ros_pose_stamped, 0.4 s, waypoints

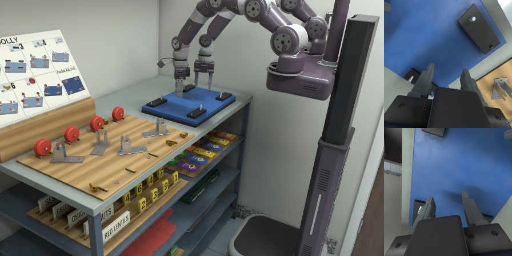R 502 -24 115, 0 0 -100, 90 44 1, 55. L 541 134 116, 0 0 -100, -58 82 0, 55. Base. Camera -260 1431 634, 44 -79 -42, -86 -51 5
right_pose: {position: {x: 0.5021, y: -0.0238, z: 0.1149}, orientation: {x: 0.529, y: 0.849, z: 0.003, w: 0.001}}
right_gripper: {position: 0.0547}
left_pose: {position: {x: 0.5413, y: 0.1337, z: 0.1161}, orientation: {x: -0.303, y: 0.953, z: 0.002, w: 0.000}}
left_gripper: {position: 0.0550}
base: {forward: 0.0000, left: 0.0000, turn_left: 0.000}

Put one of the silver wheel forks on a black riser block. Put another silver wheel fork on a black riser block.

right_pose: {position: {x: 0.5019, y: -0.0265, z: 0.1149}, orientation: {x: 0.529, y: 0.849, z: 0.003, w: 0.001}}
left_pose: {position: {x: 0.5412, y: 0.1314, z: 0.1164}, orientation: {x: -0.303, y: 0.953, z: 0.002, w: 0.000}}
base: {forward: 0.0023, left: 0.0162, turn_left: 0.000}
